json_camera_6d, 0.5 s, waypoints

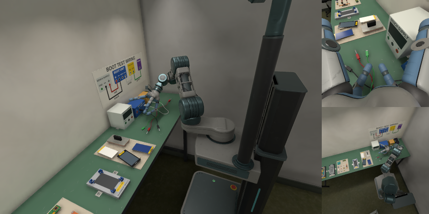R -108 27 1083, -47 86 -20, -13 15 98, 133, tips 0 -126 136, 126 0 136, 0 26 158, -26 0 158. Base. Camera 635, -9 -87 -49
{"arm": {"position": [-0.108, 0.027, 1.083], "rotation": [-0.870, -0.491, -0.043, -0.134, 0.151, 0.979], "gripper": 0.133, "thumb": [0.000, -0.126, 0.136], "index": [0.126, 0.000, 0.136], "middle": [0.000, 0.026, 0.158], "ring": [-0.026, 0.000, 0.158]}, "base": [0.000, 0.000, 0.000]}

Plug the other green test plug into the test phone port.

{"arm": {"position": [-0.125, 0.100, 1.035], "rotation": [-0.863, -0.418, -0.282, -0.394, 0.209, 0.895], "gripper": 0.133, "thumb": [0.000, -0.126, 0.136], "index": [0.126, 0.000, 0.135], "middle": [0.000, 0.026, 0.158], "ring": [-0.026, 0.000, 0.158]}, "base": [0.000, 0.000, 0.000]}
